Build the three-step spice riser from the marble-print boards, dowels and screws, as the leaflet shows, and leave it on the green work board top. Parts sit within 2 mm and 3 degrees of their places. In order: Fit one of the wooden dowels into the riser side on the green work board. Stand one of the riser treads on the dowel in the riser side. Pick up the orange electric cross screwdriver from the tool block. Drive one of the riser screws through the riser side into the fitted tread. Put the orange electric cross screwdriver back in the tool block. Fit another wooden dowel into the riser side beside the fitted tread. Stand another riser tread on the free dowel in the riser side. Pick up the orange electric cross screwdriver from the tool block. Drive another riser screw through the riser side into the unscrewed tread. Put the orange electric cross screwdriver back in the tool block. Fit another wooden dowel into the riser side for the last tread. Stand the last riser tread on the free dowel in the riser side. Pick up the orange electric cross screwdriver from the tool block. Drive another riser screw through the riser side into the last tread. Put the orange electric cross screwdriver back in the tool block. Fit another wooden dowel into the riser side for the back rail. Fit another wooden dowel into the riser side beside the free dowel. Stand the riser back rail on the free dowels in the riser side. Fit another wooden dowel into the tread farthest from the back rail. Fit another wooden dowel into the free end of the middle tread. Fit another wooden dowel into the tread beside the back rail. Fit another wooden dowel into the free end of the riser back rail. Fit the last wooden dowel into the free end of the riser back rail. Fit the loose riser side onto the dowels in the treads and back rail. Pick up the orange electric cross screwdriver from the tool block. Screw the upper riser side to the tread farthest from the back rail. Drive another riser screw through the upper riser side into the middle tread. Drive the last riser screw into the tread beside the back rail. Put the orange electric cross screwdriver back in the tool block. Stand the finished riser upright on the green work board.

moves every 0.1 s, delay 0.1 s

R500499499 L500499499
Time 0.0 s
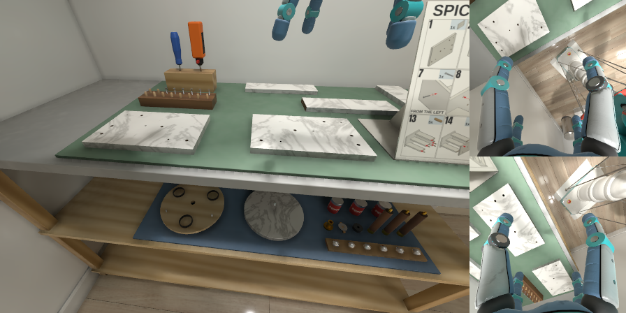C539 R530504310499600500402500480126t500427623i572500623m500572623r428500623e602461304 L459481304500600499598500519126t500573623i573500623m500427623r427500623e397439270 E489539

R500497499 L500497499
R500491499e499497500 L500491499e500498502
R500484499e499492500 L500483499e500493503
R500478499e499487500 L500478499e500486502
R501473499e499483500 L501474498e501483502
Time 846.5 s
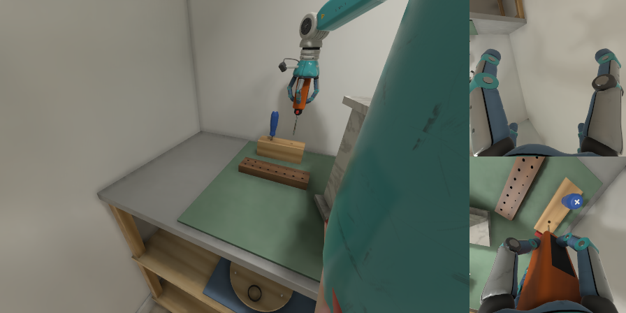C530 R561537414500600500559500581035t500477622i526500622m500526622r478500622e583462348 L383543203478502598428567483126t500586615i586500615m500414615r414500615e418491105 E445530

R500514502
R499514502
R500511502
R500506501
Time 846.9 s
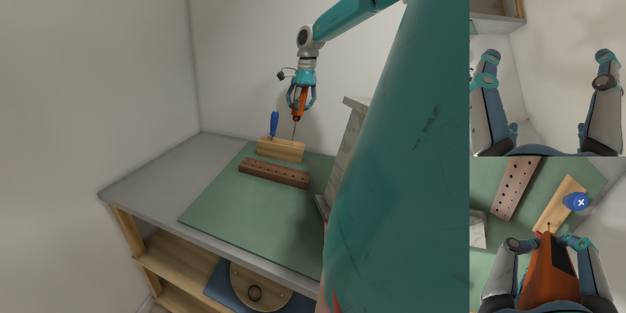C530 R561544415501600499559501581035t500477622i526500622m500526622r478500622e581466350 L383543203478502598428567483126t500586615i586500615m500414615r414500615e418491105 E445530

hold
hold
hold
R501498499
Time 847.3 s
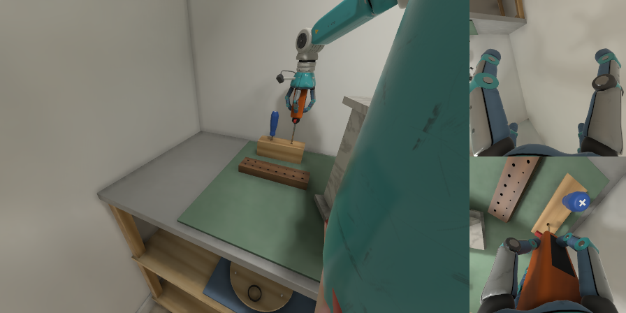C530 R561546415501600499559500581035t500477622i526500622m500526622r478500622e580467350 L383543203478502598428567483126t500586615i586500615m500414615r414500615e418491105 E445530

R501499498
R501501498
R500502499
R500503500
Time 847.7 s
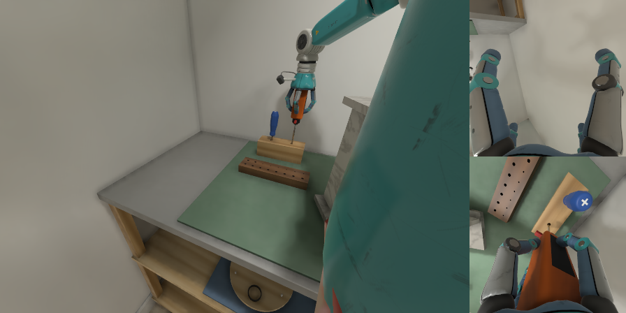C530 R561547415501600499559500581035t500477622i526500622m500526622r478500622e580467350 L383543203478502598428567483126t500586615i586500615m500414615r414500615e418491105 E445530

R500503500
R500503500
R500503499
R501503499
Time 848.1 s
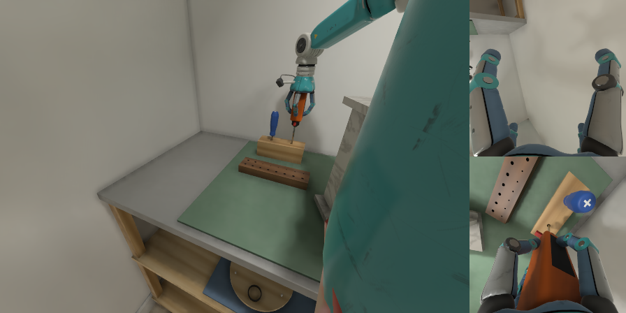C530 R561549415501600499558500581035t500477622i526500622m500526622r478500622e580469350 L383543203478502598428567483126t500586615i586500615m500414615r414500615e418491105 E445530

R501503499
R500503500
R500503500
R501502499
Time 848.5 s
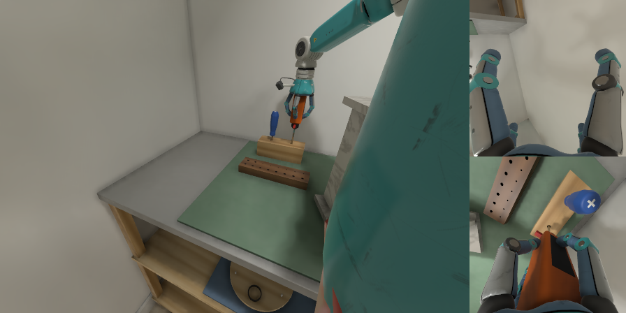C530 R561551415501600499558500581035t500477622i526500622m500526622r478500622e579470351 L383543203478502598428567483126t500586615i586500615m500414615r414500615e418491105 E445530

R501499499
hold
hold
hold
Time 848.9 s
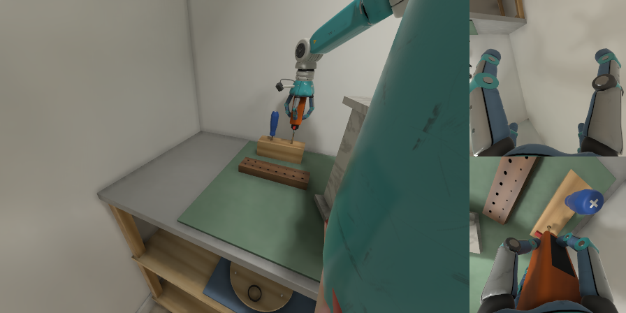C530 R561552415501600499559500581035t500477622i526500622m500526622r478500622e579471351 L383543203478502598428567483126t500586615i586500615m500414615r414500615e418491105 E445530

R500501500
R500506500
R500513499
R501517499
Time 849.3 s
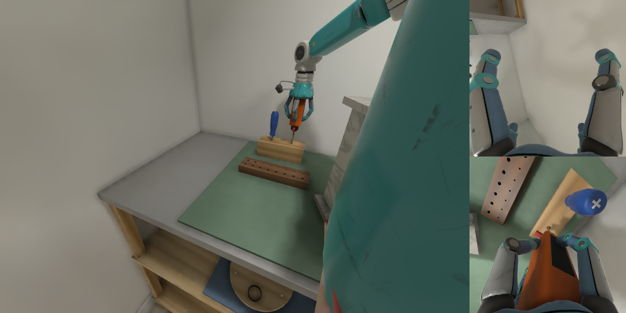C530 R561555415501600499559500581035t500477622i526500622m500526622r478500622e579472351 L383543203478502598428567483126t500586615i586500615m500414615r414500615e418491105 E445530

R501515499
R501511500
R501506500
R501503499
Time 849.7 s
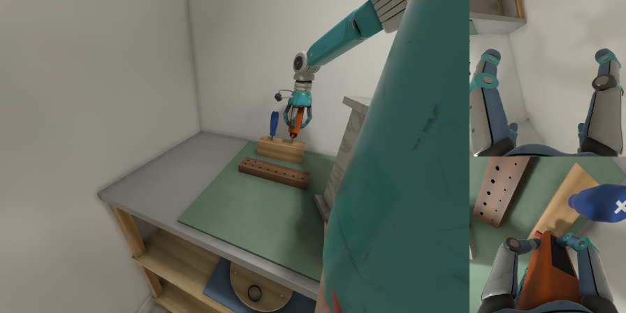C530 R561561415500600499559501581035t500477622i526500622m500526622r478500622e577476352 L383543203478502598428567483126t500586615i586500615m500414615r414500615e418491105 E445530

hold
hold
hold
R500498500
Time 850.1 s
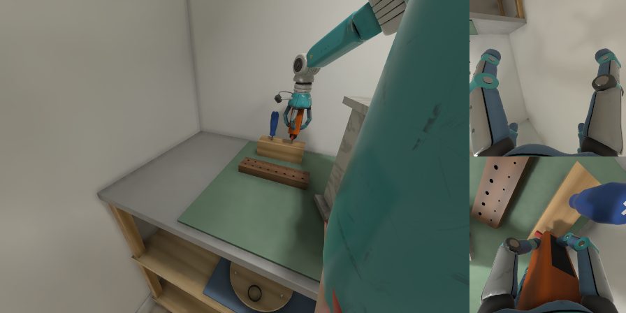C530 R561562415500600499559501581035t500477622i527500622m500526622r478500622e577477352 L383543203478502598428567483126t500586615i586500615m500414615r414500615e418491105 E445530

R500500500
R501502499
R500498500
R500498500
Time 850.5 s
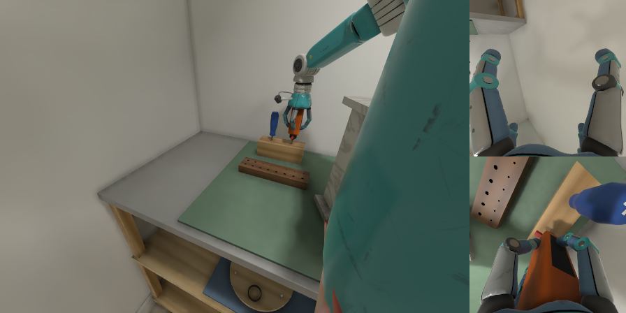C530 R561562415500600499559500581035t500477622i526500622m500526622r478500622e576478352 L383543203478502598428567483126t500586615i586500615m500414615r414500615e418491105 E445530

hold
R501498499
hold
hold
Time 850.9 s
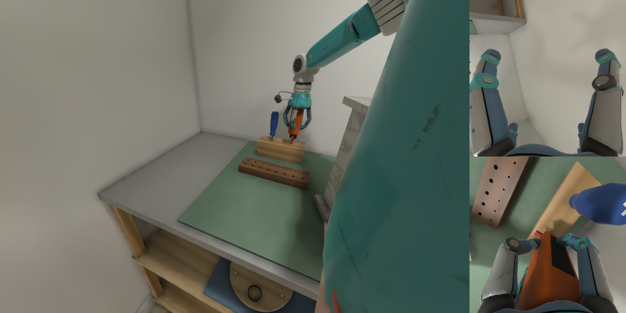C530 R561562415500600499558500581035t500477622i526500622m500526622r478500622e576477352 L383543203478502598428567483126t500586615i586500615m500414615r414500615e418491105 E445530

Rt500528482i460500472m501460472r538500472
Rt500509496i486500495m500486495r514500495
Rt500499500i501500500m500501500r499500500
R500499499t500498500i502500500m500502500r498500500
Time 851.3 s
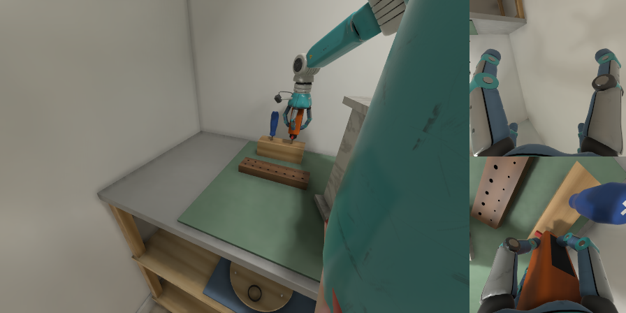C530 R561562415500600499559500581037t500476622i528500623m500527623r477500623e577477352 L383543203478502598428567483126t500586615i586500615m500414615r414500615e418491105 E445530

Rt500497500i502500500m500503500r498500500
Rt500496500i503500500m500503500r496500500
Rt500487500i512500500m500512500r485500500
Rm500510500r486500500
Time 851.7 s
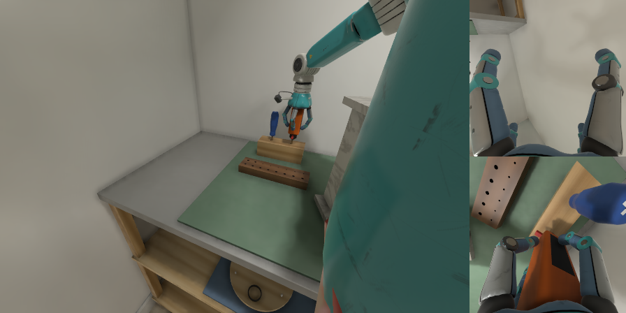C530 R561562415501600499559500581046t500472623i531500623m500531623r473500623e577477352 L383543203478502598428567483126t500586615i586500615m500414615r414500615e418491105 E445530

Ri507500500
Rt500496500m500503500
hold
hold
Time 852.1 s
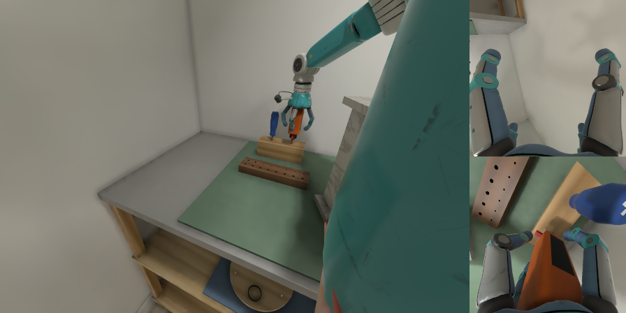C530 R561562415501600499559500581065t500461623i540500623m500539623r461500623e577477352 L383543203478502598428567483126t500586615i586500615m500414615r414500615e418491105 E445530

hold
hold
R501498500
R501493500
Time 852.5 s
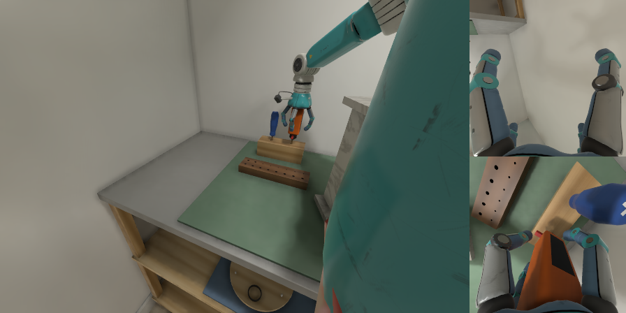C530 R561562415501600499559500581066t500460623i540500623m500540623r460500623e577477352 L383543203478502598428567483126t500586615i586500615m500414615r414500615e418491105 E445530

R500484500
R500471500
R500460499
R500454498
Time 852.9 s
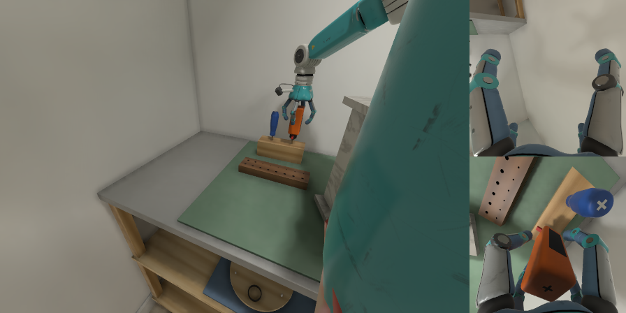C530 R561554415501600499558500581066t500460623i540500623m500540623r460500623e578473351 L383543203478502598428567483126t500586615i586500615m500414615r414500615e418491105 E445530

R498455494499503499500t500505500i495500500m500495500r505500500
R493463485498508496500
R487474473498514494500i495500500m500495500
R482486460498522490500t500505500i495500500m500495500r505500500
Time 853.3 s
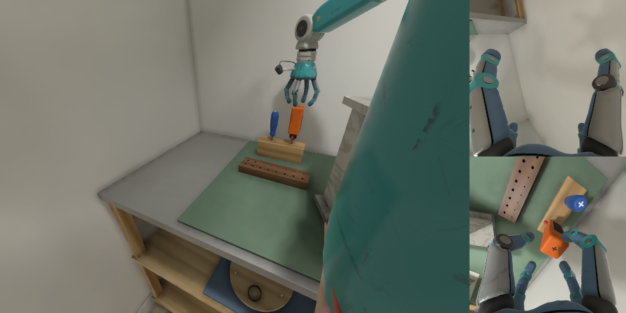C530 R559537411505600498565499576058t500464623i536500623m500536623r464500623e583462348 L383543203478502598428567483126t500586615i586500615m500414615r414500615e418491105 E445530

R480494451499528487500i495500500m500495500r505500500
R481499445500532485500t500504500i495500500m500495500r505500500
R484500443501533484500t500504500i495500500m500495500r505500500
R486500443503533483500t500504500i495500500m500495500r505500500
